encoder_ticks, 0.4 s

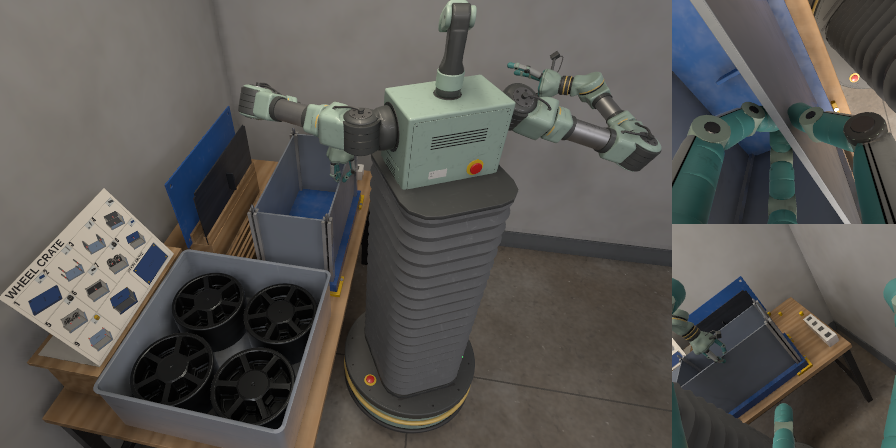R joints 123 124 -112 119 -50 61 -113, 332 -413 1236, 70 70 -13, 27 -43 -86, 142, tips 0 -82 146, 71 41 146, -71 41 146. L joints 89 44 -119 133 -135 83 -45, 337 195 956, 0 1 -100, -41 -91 -1, 0, tips 0 11 145, 6 -4 144, -3 -4 145. Torso joints 493. Base. Camera -876 507 1892, 71 -17 -68, -25 -97 -3
3448,3459,770,3404,1474,2741,766,142,0,-82,146,71,41,146,-71,41,146,3063,2550,697,3565,507,2991,1539,0,0,11,145,6,-4,144,-3,-4,145,493,0,0,2048

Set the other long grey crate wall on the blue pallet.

3448,3458,769,3404,1474,2740,767,142,0,-83,147,71,41,147,-71,41,146,3068,2552,699,3568,511,2994,1537,4,0,14,146,9,-6,144,-6,-6,145,493,0,0,2048
